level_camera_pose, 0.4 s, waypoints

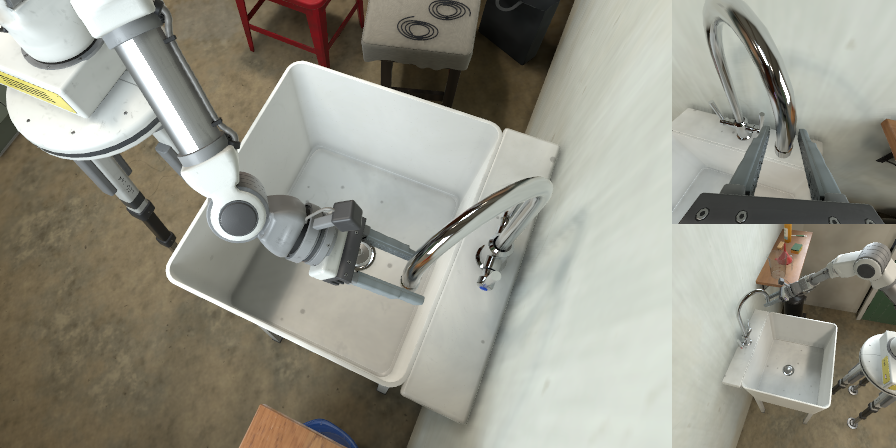R 59 567 150, 82 54 -20, -24 0 -97, 40. Camera 1657, -7 93 37, 100 8 0
R515642287582554480476500403040

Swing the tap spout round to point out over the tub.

R515642288581555480476500403016
